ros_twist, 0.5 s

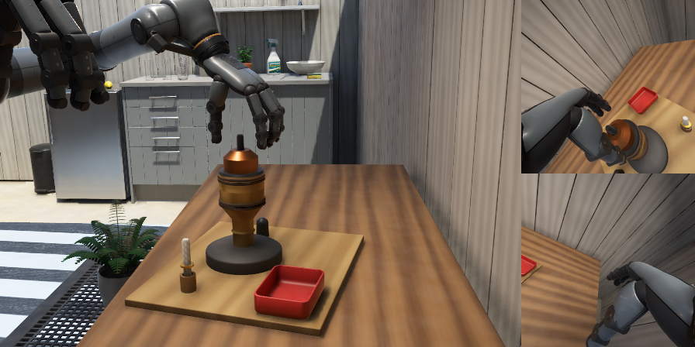R 506 10 352, 0 0 -100, 100 0 0, 96, tips 17 -13 122, 29 106 123, 6 107 125, -18 107 121. L 464 437 228, 0 0 -100, -100 3 0, 76, tips 17 -1 124, 28 -93 125, 6 -94 125, -17 -94 121. Base. Camera 914 -341 398, -45 85 -25, 89 46 -2

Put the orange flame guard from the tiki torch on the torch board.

right_twist: {linear: {x: 0.000, y: 0.000, z: 0.000}, angular: {x: 0.00, y: 0.00, z: 0.00}}
right_gripper: {position: 0.096}
right_thumb: {thumb_x: 0.000, thumb_y: 0.000, thumb_z: 0.000}
right_index: {index_x: 0.000, index_y: 0.000, index_z: 0.000}
right_middle: {middle_x: 0.000, middle_y: 0.000, middle_z: 0.000}
right_ring: {ring_x: 0.000, ring_y: 0.000, ring_z: 0.000}
left_twist: {linear: {x: 0.001, y: -0.001, z: -0.066}, angular: {x: -0.01, y: -0.01, z: 0.00}}
left_gripper: {position: 0.052}
left_thumb: {thumb_x: 0.000, thumb_y: -0.009, thumb_z: 0.000}
left_index: {index_x: -0.001, index_y: 0.015, index_z: 0.000}
left_middle: {middle_x: 0.000, middle_y: 0.011, middle_z: -0.001}
left_ring: {ring_x: 0.001, ring_y: 0.022, ring_z: 0.000}
cmd_vel: {linear: {x: 0.000, y: 0.000}, angular: {z: 0.000}}
